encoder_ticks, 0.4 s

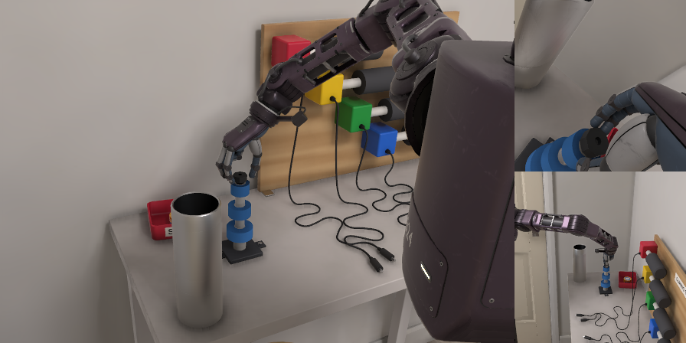R joints 41 103 -80 86 -27 36 97, 316 -521 185, 0 0 -100, 90 44 0, 33, tips 13 17 104, 20 62 106, 6 62 105, -8 33 55, -18 33 50. Torso joints 853. Base. Camera 255 379 642, 3 -89 -45, -100 -4 2
2511,3216,1138,3024,1745,2459,3154,33,13,17,104,20,62,106,6,62,105,-8,33,55,-18,33,50,853,0,0,2048

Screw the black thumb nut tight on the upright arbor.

2538,3132,1186,2863,1684,2740,2944,22,13,22,104,20,56,106,6,57,105,-8,33,55,-18,33,50,853,0,0,2048
